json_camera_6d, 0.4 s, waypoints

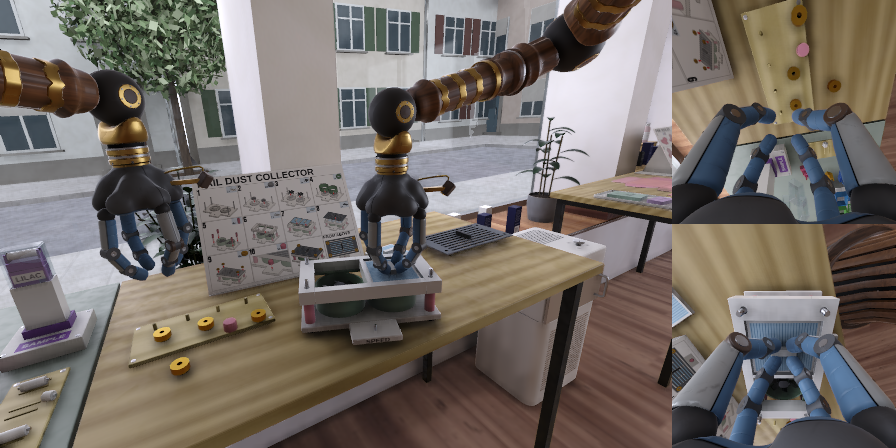R 110 77 636, 5 95 31, -64 26 -72, 19, tips 0 -19 178, 18 -1 178, 0 19 178, -19 0 178. L -327 73 582, 6 95 31, 86 11 -50, 40, tips 0 30 179, 30 0 179, 0 -30 179, -30 0 179. Base. Camera 378, -6 -95 -31
{"right": {"position": [0.110, 0.077, 0.636], "rotation": [0.764, 0.163, -0.625, -0.644, 0.264, -0.718], "gripper": 0.019, "thumb": [0.000, -0.019, 0.178], "index": [0.018, -0.001, 0.178], "middle": [0.000, 0.019, 0.178], "ring": [-0.019, 0.000, 0.178]}, "left": {"position": [-0.327, 0.073, 0.582], "rotation": [0.503, -0.297, 0.812, 0.862, 0.105, -0.496], "gripper": 0.040, "thumb": [0.000, 0.030, 0.179], "index": [0.030, 0.000, 0.179], "middle": [0.000, -0.030, 0.179], "ring": [-0.030, 0.000, 0.179]}, "base": [0.000, 0.000, 0.000]}

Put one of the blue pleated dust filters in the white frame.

{"right": {"position": [0.111, 0.081, 0.638], "rotation": [0.763, 0.165, -0.625, -0.644, 0.264, -0.718], "gripper": 0.024, "thumb": [0.000, -0.023, 0.178], "index": [0.022, 0.000, 0.178], "middle": [0.000, 0.022, 0.178], "ring": [-0.023, 0.000, 0.178]}, "left": {"position": [-0.327, 0.073, 0.583], "rotation": [0.503, -0.297, 0.812, 0.862, 0.105, -0.496], "gripper": 0.040, "thumb": [0.000, 0.030, 0.179], "index": [0.030, 0.000, 0.179], "middle": [0.000, -0.030, 0.179], "ring": [-0.030, 0.000, 0.179]}, "base": [0.000, 0.000, 0.000]}
